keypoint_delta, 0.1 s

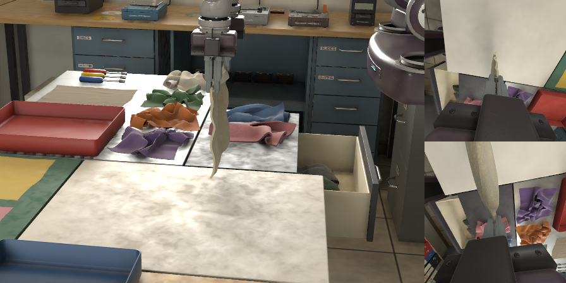R 37 399 1640, 1 100 -1, -99 1 12, 5. L 9 397 1437, 0 100 0, -99 0 12, 6. Base. Camera 1456, 1 34 94, 100 -2 0

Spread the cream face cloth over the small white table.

R499499494497501501505501500 L499500493505501502496501503 B499545500
